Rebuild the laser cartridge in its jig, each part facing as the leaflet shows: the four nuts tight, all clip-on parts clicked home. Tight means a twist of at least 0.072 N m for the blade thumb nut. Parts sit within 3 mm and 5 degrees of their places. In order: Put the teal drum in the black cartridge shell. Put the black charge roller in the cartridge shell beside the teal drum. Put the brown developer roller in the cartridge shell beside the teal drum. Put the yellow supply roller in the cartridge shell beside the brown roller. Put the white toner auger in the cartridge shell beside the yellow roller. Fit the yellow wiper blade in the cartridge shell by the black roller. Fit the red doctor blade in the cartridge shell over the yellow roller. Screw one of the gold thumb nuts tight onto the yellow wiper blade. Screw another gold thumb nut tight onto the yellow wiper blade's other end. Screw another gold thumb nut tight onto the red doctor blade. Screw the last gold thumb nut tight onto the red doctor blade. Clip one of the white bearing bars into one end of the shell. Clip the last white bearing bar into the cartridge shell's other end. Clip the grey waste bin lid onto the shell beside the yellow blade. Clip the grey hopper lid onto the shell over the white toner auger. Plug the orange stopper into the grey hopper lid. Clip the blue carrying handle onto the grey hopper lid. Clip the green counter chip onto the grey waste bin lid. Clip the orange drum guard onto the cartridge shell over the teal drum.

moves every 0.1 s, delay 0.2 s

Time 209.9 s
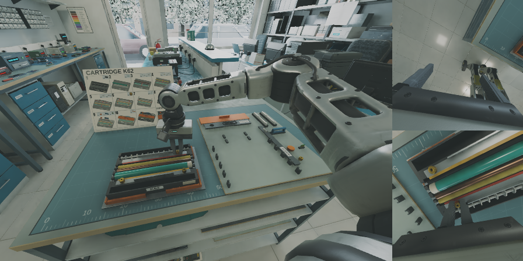C536 R477595340500600500402500520013e546524327 L374556253500600500591500542110e379505181 E475537

R500500500500555500500
R500500500500555500500
R500500500500555500500e498494499
R500500500500555500500
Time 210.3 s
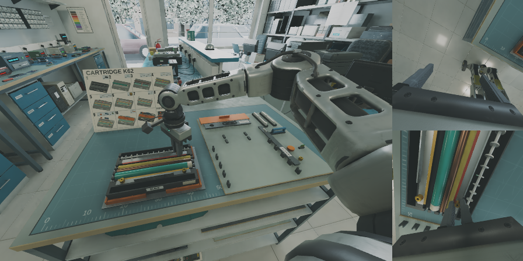C536 R477595340500600500448500586013e546522327 L375556253500600500591500542110e379505181 E475537

R500500500500555500500
R500500500500555499500e497494499
R500500500500555499500
R500500500500555500500
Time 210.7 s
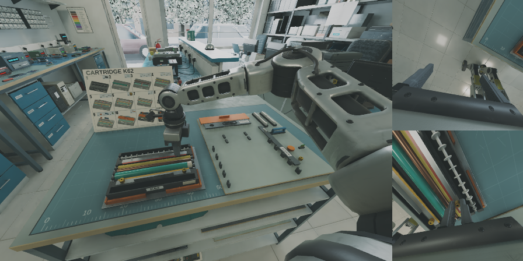C536 R477595340500600500528500596013e545520327 L374556253500600500591500542110e379505181 E475537

R500500501500555500500e498492498
R500500501500555500500
R500500501500555500500
R500500501501555500500e497492498
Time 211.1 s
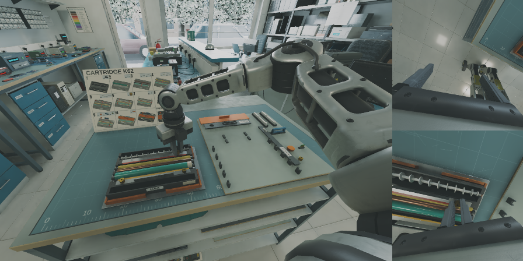C536 R477595341500600499590500544013e544517326 L375556253500600500591500542110e379505181 E475537

R500500500501555500500
R500500500500555500500
R500500500500555500500e496493498
R500500500500555500500
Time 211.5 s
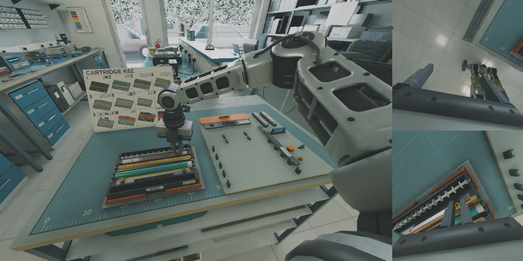C536 R477595340500600500593500464013e543514326 L375556253500600500591500542110e379505181 E475537

R500500500500555499500
R500500500500555500500e494491497
R500500500500551500500
R500500500500532500500
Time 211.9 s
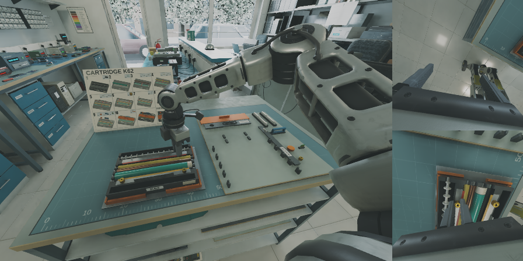C536 R477595340500600500536500407013e541511324 L375556253500600500591500542110e379505181 E475537

R500500500500512500500
hold
hold
R500500500500499500510
